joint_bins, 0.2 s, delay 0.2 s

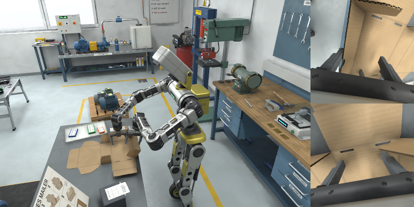R joints 65 18 -81 72 68 -84 -38, 500 -80 15, 0 0 -100, -100 -1 0, 90. L joints 67 21 -88 108 50 -90 -3, 412 22 66, 30 0 -95, 95 1 30, 85. Torso joints 485. Base. Camera 517 1271 1007, -19 -87 -46, -97 23 -3

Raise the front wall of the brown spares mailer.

128 128 128 128 128 128 128 209 129 126 133 115 142 129 116 195 128 128 128 128
